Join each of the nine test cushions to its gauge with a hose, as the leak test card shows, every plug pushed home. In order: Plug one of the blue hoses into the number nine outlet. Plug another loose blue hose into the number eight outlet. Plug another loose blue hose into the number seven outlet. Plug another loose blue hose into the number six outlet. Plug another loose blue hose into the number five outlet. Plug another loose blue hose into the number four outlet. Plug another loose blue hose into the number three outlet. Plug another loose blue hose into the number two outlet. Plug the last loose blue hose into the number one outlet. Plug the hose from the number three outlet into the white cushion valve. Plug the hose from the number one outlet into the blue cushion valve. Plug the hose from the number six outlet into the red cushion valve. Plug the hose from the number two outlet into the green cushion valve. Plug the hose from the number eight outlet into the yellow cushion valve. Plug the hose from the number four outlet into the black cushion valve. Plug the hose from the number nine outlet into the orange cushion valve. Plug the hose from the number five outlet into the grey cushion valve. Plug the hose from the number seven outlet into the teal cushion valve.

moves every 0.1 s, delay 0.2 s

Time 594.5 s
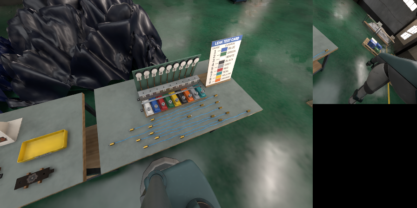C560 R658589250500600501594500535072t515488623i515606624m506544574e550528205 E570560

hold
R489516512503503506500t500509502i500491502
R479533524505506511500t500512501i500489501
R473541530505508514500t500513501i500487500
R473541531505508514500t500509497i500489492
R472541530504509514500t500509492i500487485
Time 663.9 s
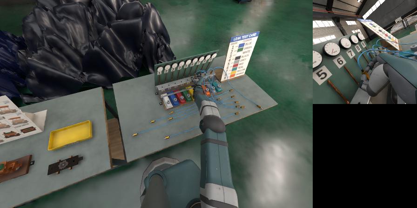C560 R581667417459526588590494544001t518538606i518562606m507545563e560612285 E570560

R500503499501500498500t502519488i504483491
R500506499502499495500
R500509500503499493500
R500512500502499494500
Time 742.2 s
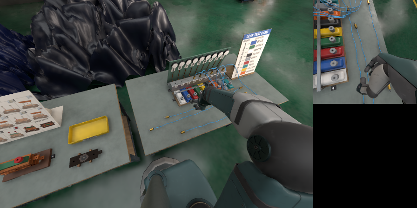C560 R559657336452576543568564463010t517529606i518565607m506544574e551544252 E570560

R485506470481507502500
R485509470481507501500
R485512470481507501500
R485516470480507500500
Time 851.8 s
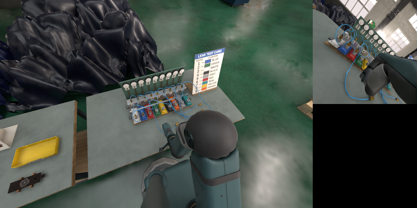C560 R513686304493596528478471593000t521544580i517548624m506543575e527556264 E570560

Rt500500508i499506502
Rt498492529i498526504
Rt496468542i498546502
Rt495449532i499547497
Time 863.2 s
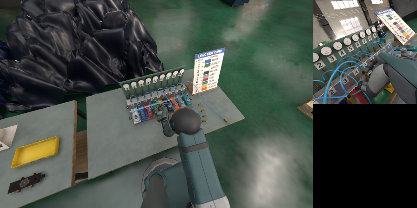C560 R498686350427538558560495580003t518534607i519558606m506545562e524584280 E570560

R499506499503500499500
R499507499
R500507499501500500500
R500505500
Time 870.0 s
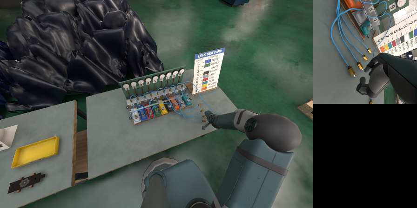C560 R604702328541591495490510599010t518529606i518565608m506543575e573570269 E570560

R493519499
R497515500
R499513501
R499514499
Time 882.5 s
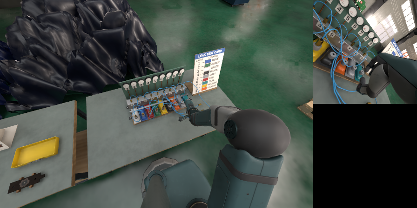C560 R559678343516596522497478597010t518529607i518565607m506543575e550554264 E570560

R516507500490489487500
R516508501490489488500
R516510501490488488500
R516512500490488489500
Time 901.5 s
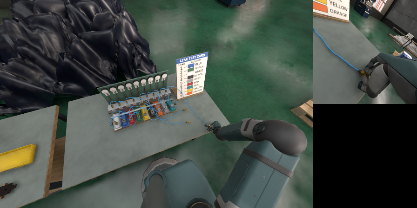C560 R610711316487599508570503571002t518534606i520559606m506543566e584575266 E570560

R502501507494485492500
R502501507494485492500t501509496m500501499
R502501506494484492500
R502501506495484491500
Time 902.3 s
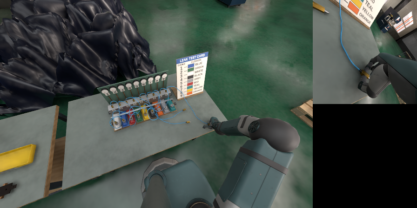C560 R612711321512599492535503594002t517534606i519558606m506545563e582576268 E570560

R502501506498486490500
R502501506498486490500
R502501506498487490500
R503502506499488490500
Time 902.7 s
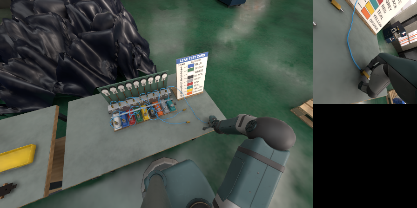C560 R613711323527596492516503599002t517534606i518558607m506545562e581577269 E570560

R503502506499489490500t502509497i502492496
R502502504500492493500t501504498i501496498
R502502502500496496500t500499500i500501500
Rt500497500i499503500
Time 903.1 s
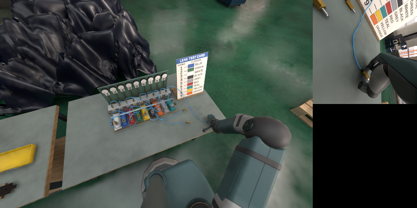C560 R614711326540592497501503600003t518534606i519558607m506545562e580578270 E570560

Rt499495500i499505500
R501501499
Ri499504501
hold
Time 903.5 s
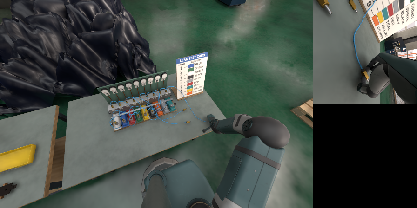C560 R615711326541591497500503600009t517529606i518562606m506545562e580579270 E570560

Ri499503502
R501494500
R502485500
R510474500500502500500m500499503
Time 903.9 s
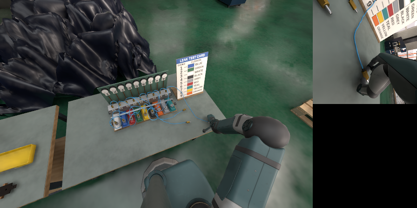C560 R615709326541591497500503600011t517529606i518565607m506545562e580578270 E570560

R520467500500504500500t501500500m500499506
R519474500m500500507
R510488500m500500506
Rt500500501m500500505
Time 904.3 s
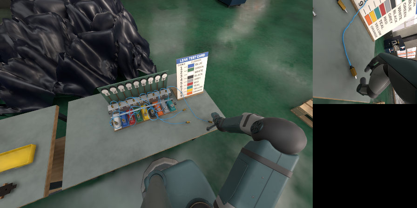C560 R620699326541591496503503600011t517529606i517565608m506544568e580570265 E570560

Rm500499504
hold
R494508500499499501500
R484518500497498502500m500500501
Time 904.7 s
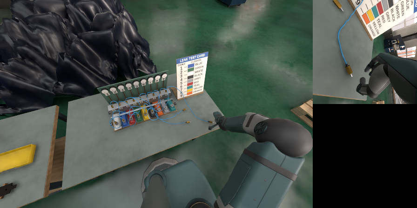C560 R621699326541591496504503600011t517529607i517565608m506543573e580570265 E570560

R480524501496497502500
R482524501497497502500
R489520501
R495516500
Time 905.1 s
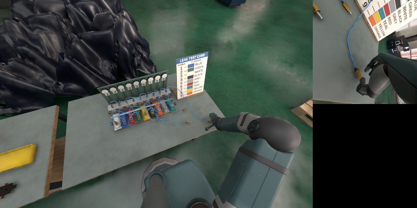C560 R614707326538592493500508600011t517529607i517565608m506543574e579575269 E570560

R498514500
R499513499t500502500i500498501
R499514498t500505500i500497502
hold
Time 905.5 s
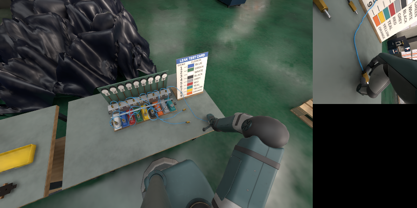C560 R613711328538592495500506600009t517529607i518563605m506543574e580579271 E570560

Ri500498503
Rt502503498i500499501m500500499
Rt502511494i501492497m500500497
Rt504518490i503486493
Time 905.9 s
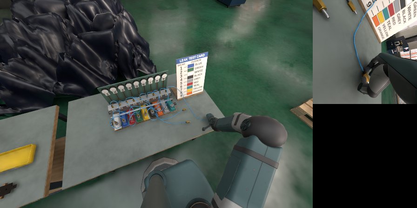C560 R613711328538592495500505600005t516532606i518560605m507543574e580579271 E570560

Rt503517491m500500497
Rt503518491i502486495m500500497
R500509494m500500497
R500505494m500500497
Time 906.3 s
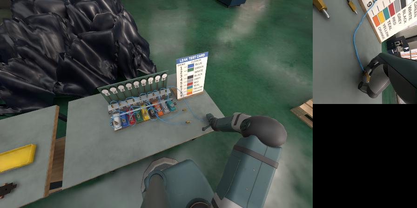C560 R613711329538592495500505600002t517534605i521559603m507543569e580579271 E570560

R501503494t503519489i499485494m500500497
R503500495
R504489495m500500497
R505474497i501484491
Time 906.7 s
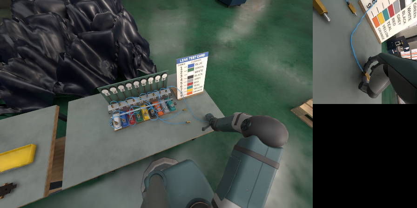C560 R612710327538592494500507600001t516535606i521559605m507543566e579578270 E570560

R503464498t503513494i501486492m500501497
R501463499t502508496i501489494
R501464500t501506498i502491496m500501498
R501464500t501507497i502491495m500501499
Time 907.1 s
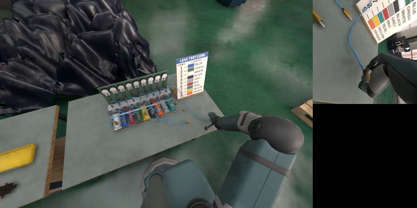C560 R613698326538592493499507600001t517536605i518559607m507544563e577568265 E570560

R500474500
R500488500t500508496i501492495
hold
Rm500500501
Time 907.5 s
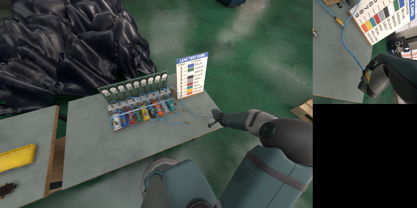C560 R613687327538592493499507600002t517534606i519558606m507545562e574560261 E570560

hold
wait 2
R499501499
Rt500507497i502491495
hold
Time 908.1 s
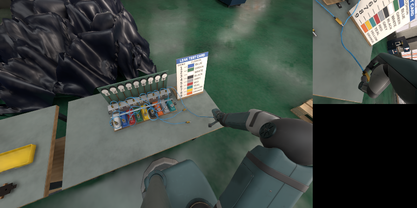C560 R613688326538592493499508600002t516534606i518558606m507545563e574560261 E570560

hold
hold
R490490501505505504500
R479481503510510507500
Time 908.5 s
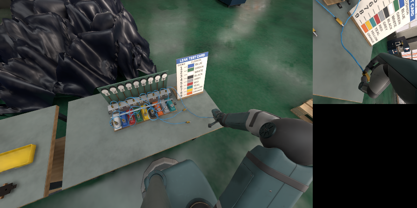C560 R613688326538592493499508600003t516534606i519558606m507545563e574560261 E570560

R473476503512512509500
R472478503512512510500t500509496i502490493
R471480504512511511500t500512495i502488492
R470482504512511511500t500511495
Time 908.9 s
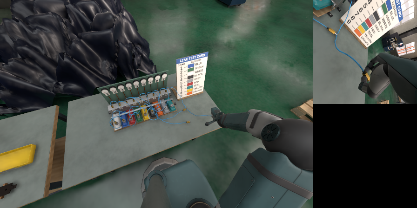C560 R604680327528596501512495599003t516534606i519558606m507545563e569554257 E570560

R467483503512510512500t501508497i500491494m500500499
R465485504513509513500t501506497i499493495
R463488505513508513500t502508497i500491494
R460490505512507514500t503510496i502489493
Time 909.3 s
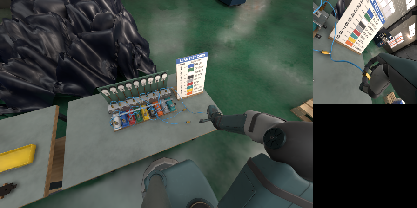C560 R591673329513598515529482594002t514534606i520558606m507545562e563549254 E570560

R457493505511506515500t503512495i503486491m500500501
R455496506512505515500t502511495i501488492
R453498506512503516500t502512494
R452499506511503516500t503514493i503485489
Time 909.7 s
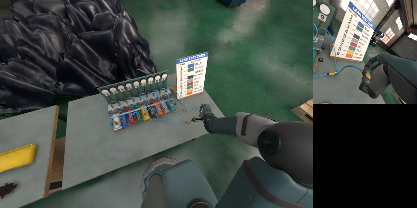C560 R574669332496595532543473586002t514534606i520558606m507545562e556547255 E570560

R453499506510502517500t503516492i504484488
R453500506509502517500t503518490i504482486
R453500507509501518500
R454500507508501518500t503516492i504483487
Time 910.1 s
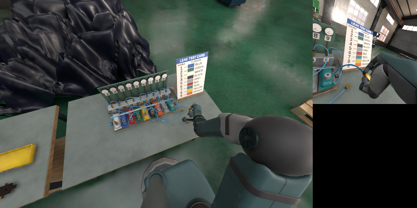C560 R555668335476586546553472580002t514534606i519558606m507545563e550550259 E570560

R454500506508500518500t504516492
R455499506507500519500t503516493
R455500506506499519500
R456500507506499519500
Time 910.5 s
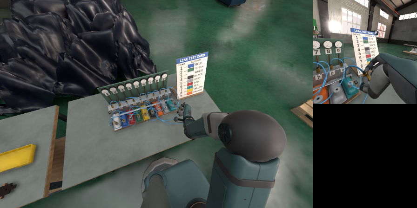C560 R535668338456571555560477577002t513535606i519558606m507545563e542554264 E570560

R456500507505499519500t504516492i504483486
R456502507504498519500t504514494i504484488
R459510509504498518500m500500499
R464519512503498516500t502511496i503486489
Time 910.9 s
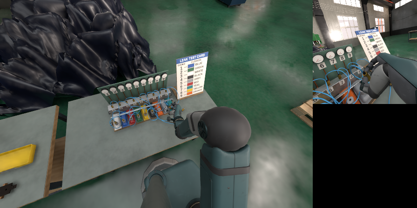C560 R517667341439552559564489576002t513535606i519558606m507545563e533560269 E570560

R475529515502499510500t502512495
R486534516501499505500t503515493i504484487
R493537515t503517492i503483486m500500501
R496534514i504482485
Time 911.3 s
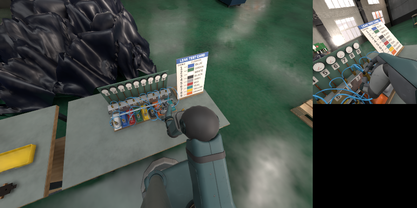C560 R504675347429538559563498577002t513534606i520558606m507545562e527575277 E570560

R499522508t504517492i504482485
hold
Rt504516493i504483486
Rt503511496i503486489m500500499
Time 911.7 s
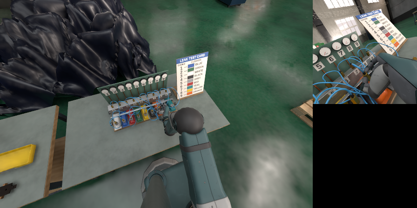C560 R502687351428537559563499578002t512534606i519558606m507545563e526584280 E570560

Rt503508497i502490493m500500498
Rt504507498i502492495m500500499
R501501500499501502500
R501504501497502506500m500500501
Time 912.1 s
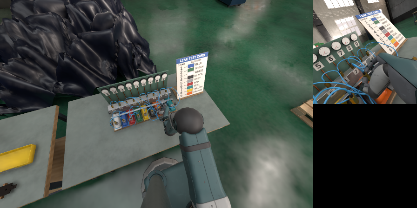C560 R502687351428537559563498577003t513534606i519558606m507545562e526584280 E570560

R501506501496503507500
R501506501
R501506500
R500505500500500500500
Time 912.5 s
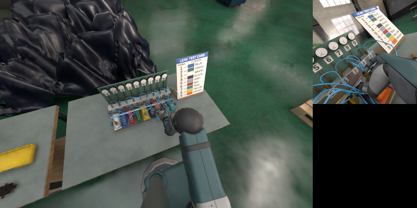C560 R502689352427534560565506576003t515534607i520558606m507545562e526585281 E570560

R500504500
hold
Rt501509496i500491494
Rt501511495i501490493
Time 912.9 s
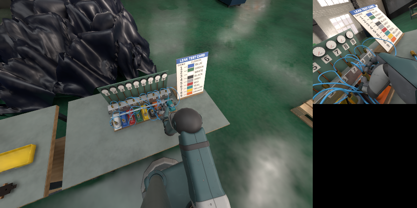C560 R502690352427534560565506576003t515533607i521558606m507545562e526587282 E570560

Rt501513493i501488491
R500502500502499498500t502516492i501486490
R500504500507498494500t502519490
R500508500509498493500i500486491
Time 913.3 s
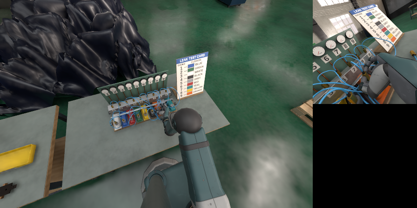C560 R502690352427534560565506576002t515534606i523556604m507545562e526587282 E570560

R501511499507498494500i502485489
R501512499505499496500i503484489
R501514498504499497500
R500514498502499497500t503520488i502486493
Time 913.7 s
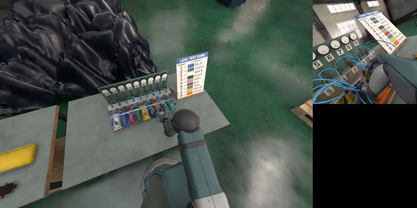C560 R502692353429534561563492577002t517534606i519557605m507545562e526593284 E570560

hold
hold
R500507499500500500500
hold
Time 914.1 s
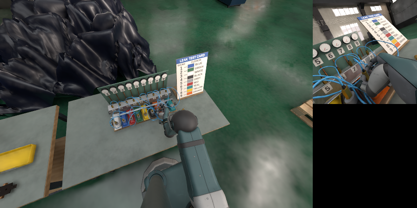C560 R502694352429534562562488578001t521535606i520557606m507545562e525595284 E570560

hold
R500504499
R499501499t499514492i501488494
Rt500505497i500495498
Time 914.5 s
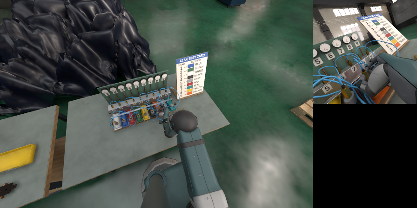C560 R502694352429534562562488578001t521535606i520557606m507545562e525595284 E570560

R499501499t500499500i500501500
Rt501496501i501502500
Rt500495501i500504500
Rt498494500i499506501m500499505
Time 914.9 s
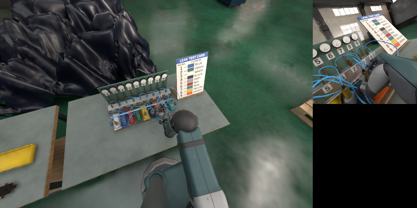C560 R502694352429534562562488578006t521532606i520560606m507545562e525595284 E570560

R500500500t497496500i498506501m500498507
Rm500498507
R502499499t498500500i499501501m500500506
R511495490500502500500m500500505
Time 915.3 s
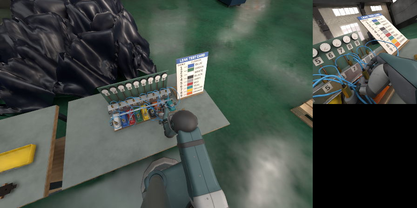C560 R502694352429534562562488578012t519527607i518566607m507543569e525595284 E570560

R521489482500503500500
R525478478499503497500
R523469480499502493500
R516471486498500488500
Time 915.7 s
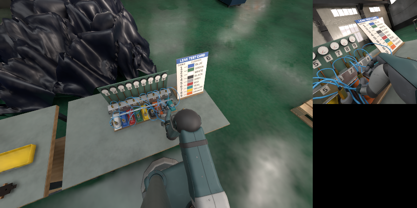C560 R510688345433537564565487575012t518528606i518566608m507543574e529589283 E570560

R509479493497498485500i500499500
R504486499496496483500t500503499i500497499
R501490501496495482500t500501500i500499500
R500492501496494482500t500504499i500497499m500500499
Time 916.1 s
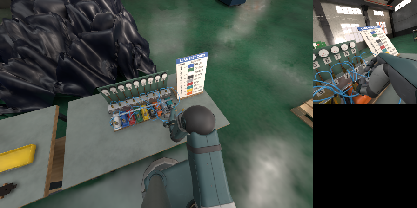C560 R515680342441553560558476578010t518529606i518565608m507543574e532575278 E570560

R500493501496494482500t500500501i499500500m500500501
R500494502496494482500i500501500
R500495502496493482500t500499500i500501500
R500496502496493483500
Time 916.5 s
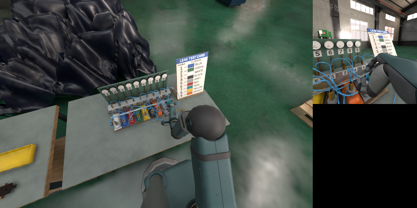C560 R515678343452571552544468584009t518530607i518565608m507543575e533567273 E570560

R500496502495493483500
R499496502495492483500
R499496502496491483500
R500497502496491484500
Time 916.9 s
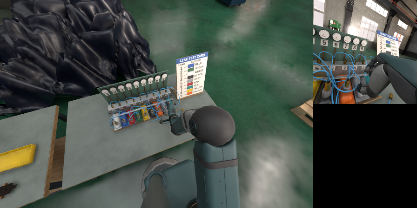C560 R515677343464582544528465589009t517530606i518565607m507543575e533561269 E570560

R500498502496491484500
R500498502496491484500
R500499502496490484500
R500499502495490485500
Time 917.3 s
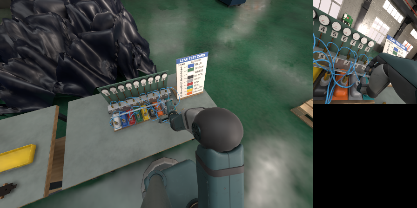C560 R516677344479591535508465594009t517530606i518565607m507543575e533557266 E570560

R499499502496489485500
R499500501496489485500
R500501501496489485500
R500501502496489486500
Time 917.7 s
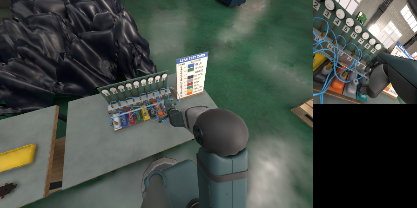C560 R517677344496596528486472595009t517530606i518565607m507543575e532555264 E570560

R500502502496488486500
R499504501496488486500
R499505501496487486500
R500506501496487486500
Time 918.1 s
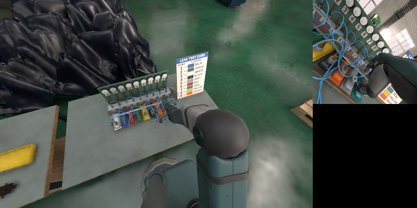C560 R517678344513597523463484591009t517530606i518565607m507543575e532555264 E570560

R500506501496487487500
R500508501496487487500
R500509501496487487500
R500511501496486488500
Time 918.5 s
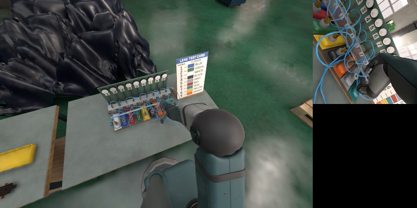C560 R518681345526594521446496584009t517530606i518565607m507543575e531557265 E570560

R500511501496487489500
R500508500497492493500
hold
hold
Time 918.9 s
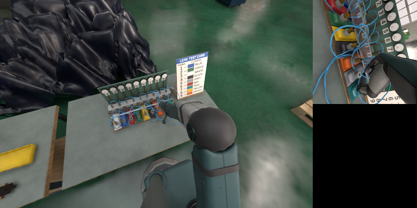C560 R518685345536591521433509574009t517530606i518565607m507543575e530559267 E570560

R500499500
hold
hold
hold
R500499500
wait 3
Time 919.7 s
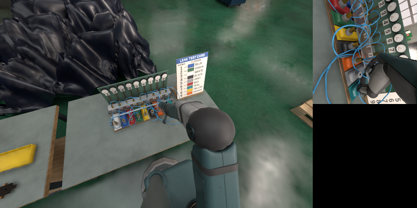C560 R518685345536591521433510574009t517530606i518565607m507543575e530559267 E570560

B503500500
B513500500
B528500500
B542500500
B553500500
